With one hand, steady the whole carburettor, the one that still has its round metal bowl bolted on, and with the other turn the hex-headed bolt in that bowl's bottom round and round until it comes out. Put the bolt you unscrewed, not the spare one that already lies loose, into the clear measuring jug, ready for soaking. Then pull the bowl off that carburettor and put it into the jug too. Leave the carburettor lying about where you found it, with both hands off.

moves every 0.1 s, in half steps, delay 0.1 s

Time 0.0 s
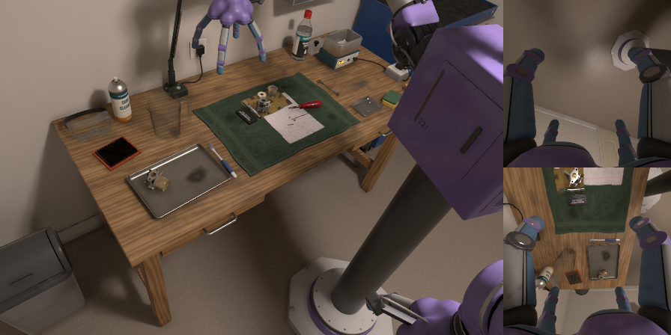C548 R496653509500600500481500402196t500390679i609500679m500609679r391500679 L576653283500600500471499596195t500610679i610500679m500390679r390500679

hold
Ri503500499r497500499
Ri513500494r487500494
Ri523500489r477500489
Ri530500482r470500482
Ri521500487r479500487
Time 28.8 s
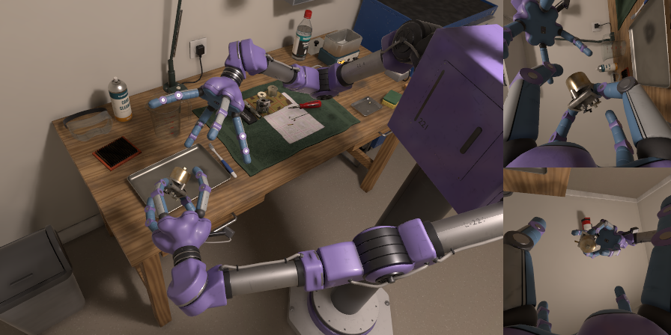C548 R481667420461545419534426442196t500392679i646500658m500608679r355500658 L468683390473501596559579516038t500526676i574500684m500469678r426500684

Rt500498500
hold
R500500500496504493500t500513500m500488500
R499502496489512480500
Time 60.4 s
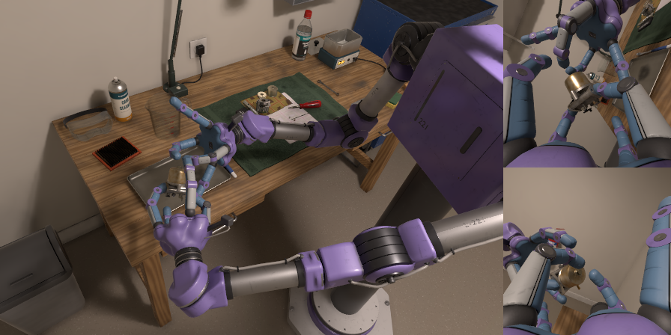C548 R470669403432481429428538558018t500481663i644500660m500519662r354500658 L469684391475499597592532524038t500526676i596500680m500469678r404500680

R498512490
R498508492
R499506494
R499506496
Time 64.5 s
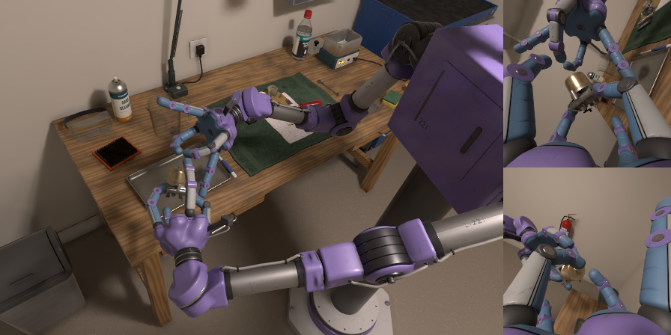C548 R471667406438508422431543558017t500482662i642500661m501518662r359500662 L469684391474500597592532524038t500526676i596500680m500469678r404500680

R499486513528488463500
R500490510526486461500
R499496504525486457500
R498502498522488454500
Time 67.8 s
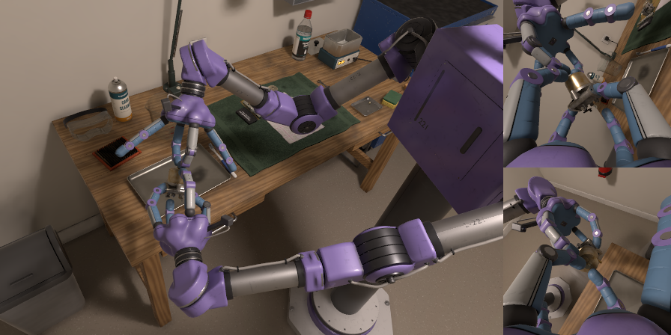C548 R470674401488573433462559571014t500483663i645500658m500517662r355500658 L469684391474500597592532524038t500526676i560500679m500469678r441500678

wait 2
Rt500505500m500495500
hold
Rt500505500m500495500
Rt500505500m500495500
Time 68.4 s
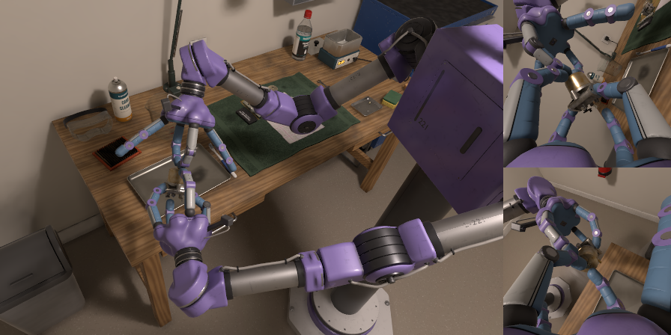C548 R470674401488573433462559571008t500487663i646500658m500514663r355500658 L469684391474500597592532524038t500526676i560500679m500469678r441500678

Rt500500499m500495500
Rt500504496i499500501m500493494r501500501
Rt500514488i495500505m500480482r506500505
Rt500522480i493500506m500471469r508500506
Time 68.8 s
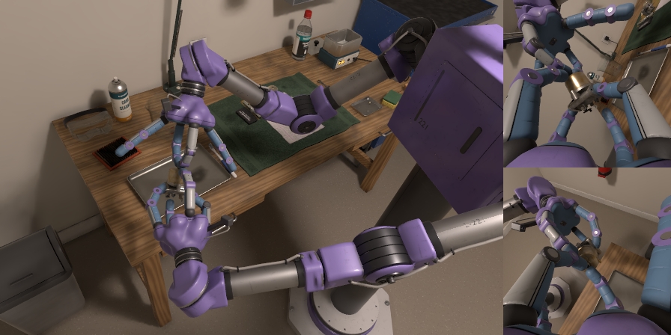C548 R470674401488573433462559571004t500487663i645500658m500511664r355500658 L469684391474500597592532524038t500526676i560500679m500469678r441500678

Rt500524477i492500507m500468464r508500506
Rt500524477i491500507m500466464r508500506
Ri493500505r508500505
Rr508500505
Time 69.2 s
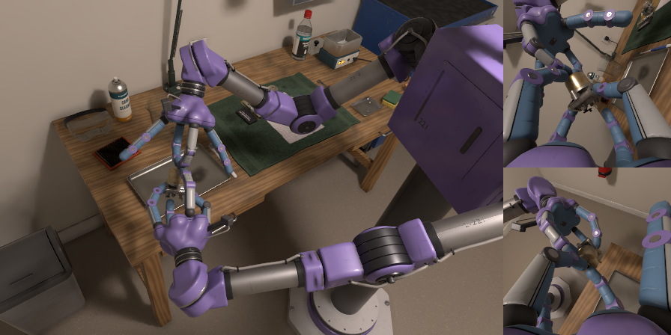C548 R470674401488573433462559571004t500488664i635500667m500512664r365500666 L469684391474500597592532524038t500526676i560500679m500469678r441500678

Ri497500502r508500505
Rt500524477i496500502m500466463r508500504
Ri496500502r508500504
Ri496500503r507500504
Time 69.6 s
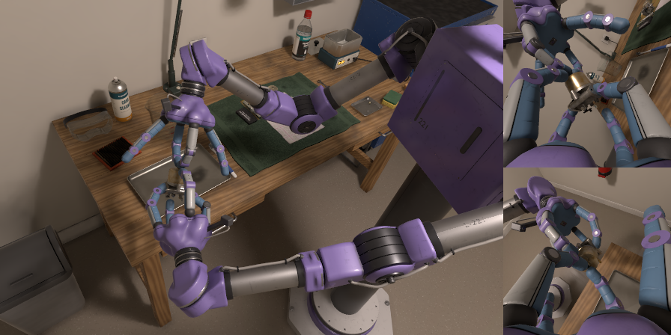C548 R470674401488573433462559571004t500488664i628500671m500512664r376500672 L469684391474500597592532524038t500526676i560500679m500469678r441500678

Ri494500503
Ri496500502r504500503
Ri499500500r504500502
Ri497500501
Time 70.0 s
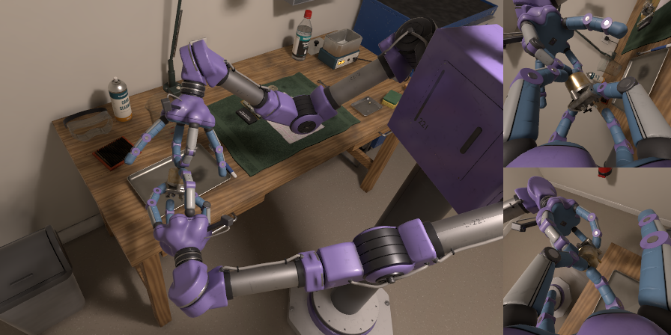C548 R470674401488573433462559571004t500488664i623500674m500512664r382500676 L469684391474500597592532524038t500526676i560500679m500469678r441500678

hold
Ri496500502
R500502498i496500502
R499504496
R501504496
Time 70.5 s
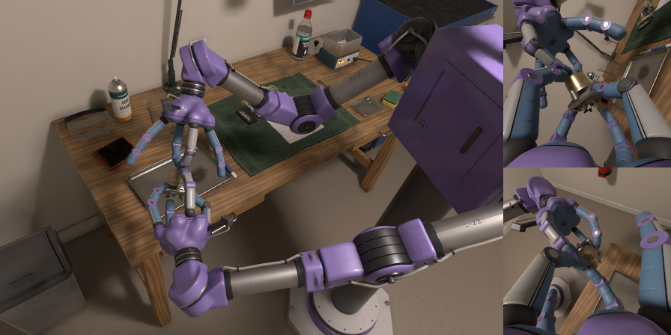C548 R470674401488573433462559571004t500488664i618500676m500512664r384500677 L469684391474500597592532524038t500526676i560500679m500469678r441500678

R501506494
R499508494
R499508494
R501508494
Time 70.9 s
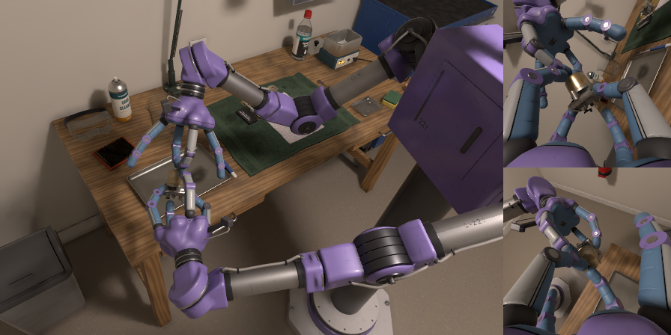C548 R470675400488573433462559571004t500488664i617500677m500512664r384500677 L469685390474500597592532524038t500526676i560500679m499468678r441500678

R501508494
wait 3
R501508494
R501512494
R500514492
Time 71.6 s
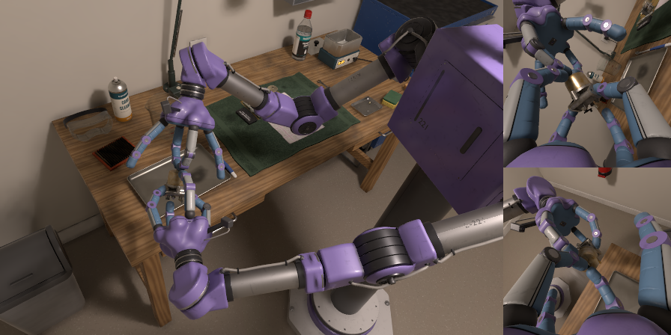C548 R470675400488573433462559571004t500488664i617500677m500512664r384500677 L469685390474500597592532524038t500526676i560500679m499468678r441500678

R500518490
R500520490
R502520489
R501520487
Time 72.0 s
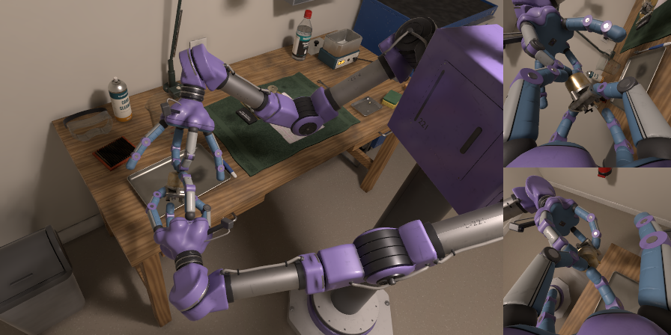C548 R470676399487573433462559571004t500488663i617500677m500512664r384500677 L469686389474501597592532524038t500526676i560500679m498468678r441500678

R501520487
hold
hold
hold
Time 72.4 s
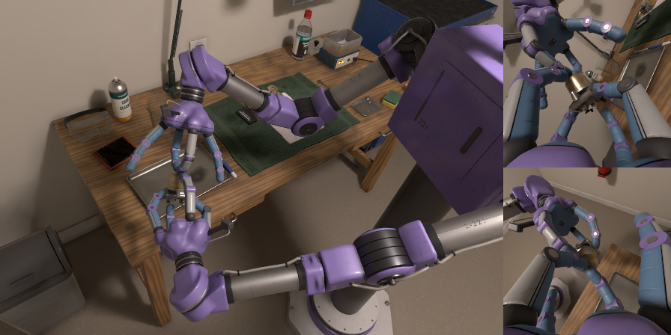C548 R470677399487573433462559571004t500488663i617500677m500512664r384500677 L469687389474501597592532524038t500526676i560500679m497468678r441500678

R502518489501492506500
R502518489503486512500
R502518489504480518500
R502516491504476520500
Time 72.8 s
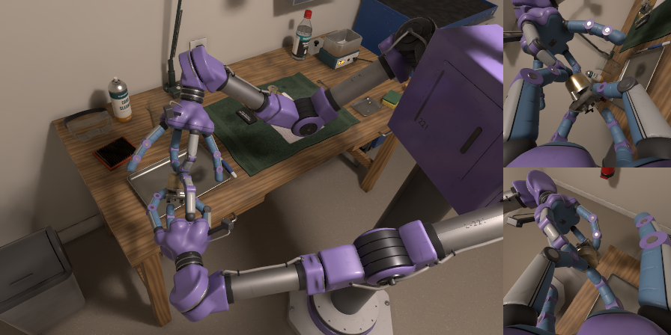C548 R469677399487573433453555569004t500488663i617500677m500512663r384500677 L469686389474501597592532524038t500526676i560500679m496468678r441500678

R502514491504476520500i499500500m500466465
R502514491504476520500
R502514489504480518500
R502514491503486512500
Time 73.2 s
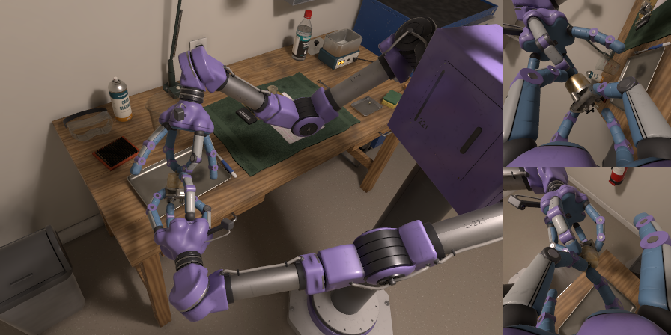C548 R469677399487573433434544561004t500488663i616500677m498511663r384500677 L470686389474501597592532524038t500526676i560500679m495468678r441500678

R504514491501492506500
hold
hold
R502514491500494502500
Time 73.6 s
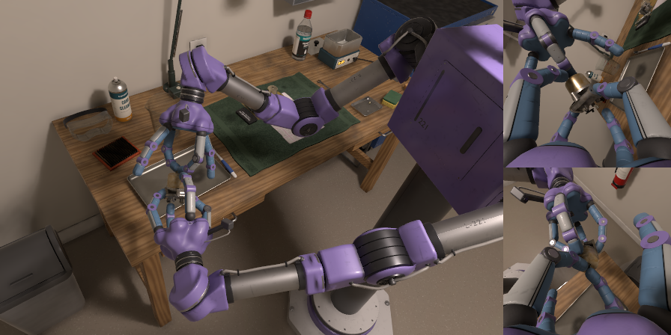C548 R470677399487573433429540558003t500488663i616500677m498511663r384500677 L470686389474501597592532524038t500526676i560500679m495468678r441500678

R502514491502490508500
R502514491502488510500
R502514489502488510500
R502514491502488510500
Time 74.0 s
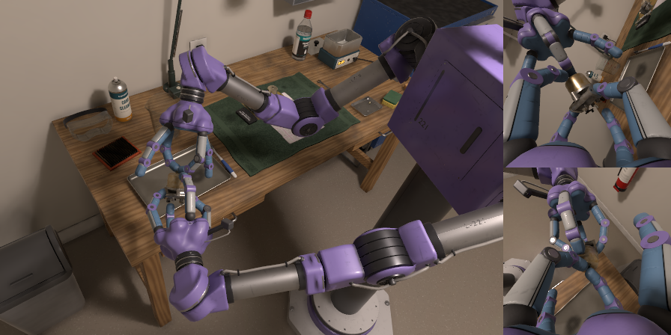C548 R470677399487573433423535553003t500488663i616500677m497511663r384500677 L470686389474501597592532524038t500526676i560500679m496468678r441500678

R502514491502488508500
hold
hold
R504514491501492506500
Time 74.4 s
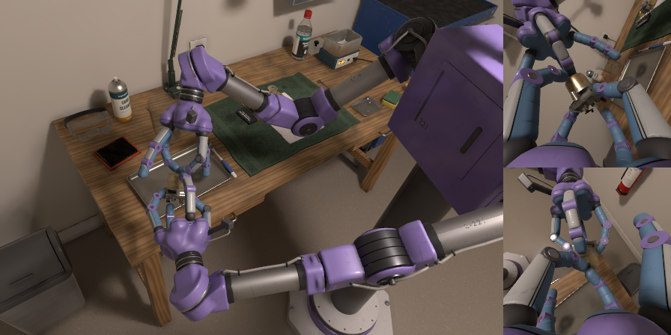C548 R469677399487573433419531549004t500488663i616500677m497511663r384500677 L469686389474501596591532525038t500526676i560500679m496468678r441500678

R504514491501486512500
R502514491501484514500
R502514491503482514500
R502514491503482514500
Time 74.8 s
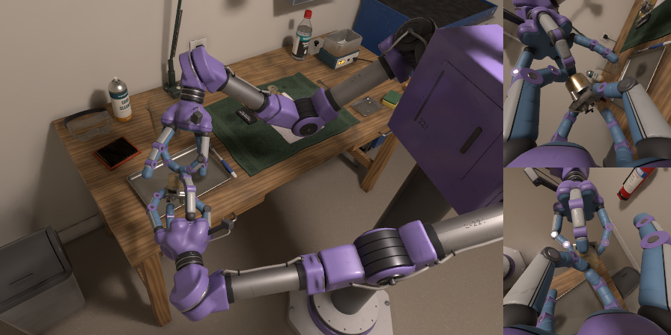C548 R469677399487573433412523542004t500488663i616500677m495512663r384500677 L469686389474501596591532525038t500526676i560500679m497468678r441500678

R502514489503486512500
R502514491502490508500
hold
hold
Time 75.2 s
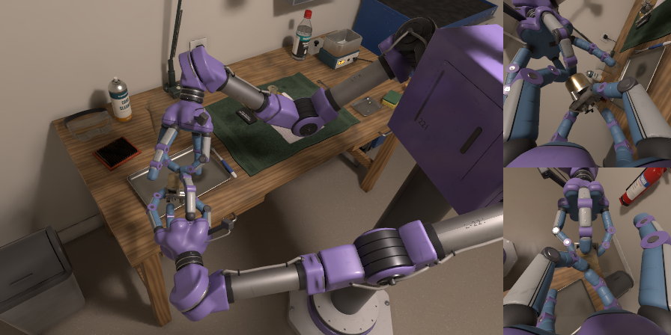C548 R469677399487573433408516535004t500488663i616500677m494512663r384500677 L469686389474501596591532525038t500526676i560500679m496468678r441500678

R503510493
R503506497
R504500501
R505496503
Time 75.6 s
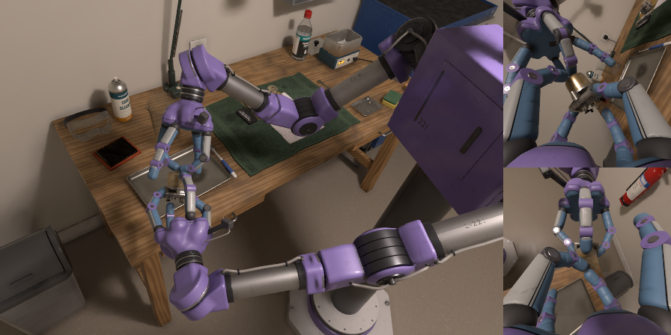C548 R470676399487573433407516535004t500488663i616500677m494512663r384500677 L469686389474501597591532524038t500526676i560500679m497468678r441500678

R503494503500500498500
R503494503
R502496502
R500496502
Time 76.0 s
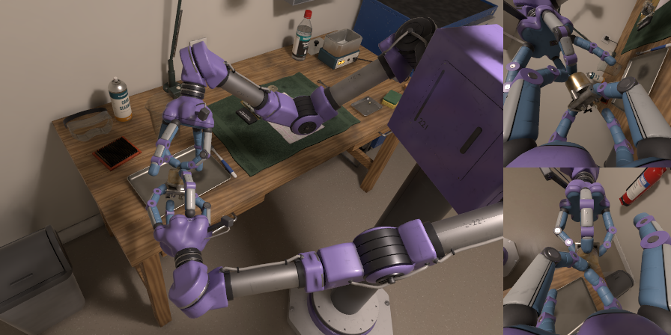C548 R470675401487573433408516535003t500489663i616500677m495512663r384500677 L469684390474500597591532524038t500526676i560500679m500468678r441500678

hold
hold
hold
Rt500519483m504473474
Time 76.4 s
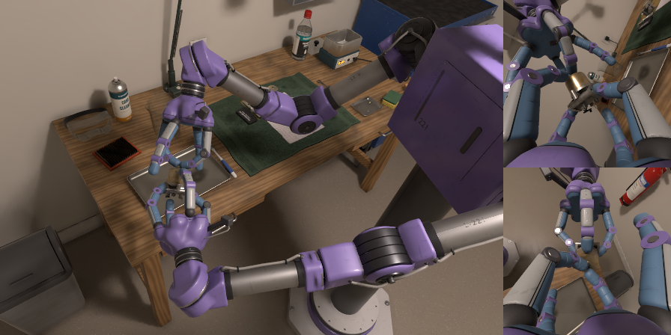C548 R470674401488573433408516535003t500489663i616500677m495512663r384500677 L469684391474500597591532524038t500526676i560500679m500468678r441500678

Rt500507495m502489493
Rt500499500m500501500
Rt500496500m500503500
Rt500494500m500505500
Rt500494500i515500492m503506500r486500493
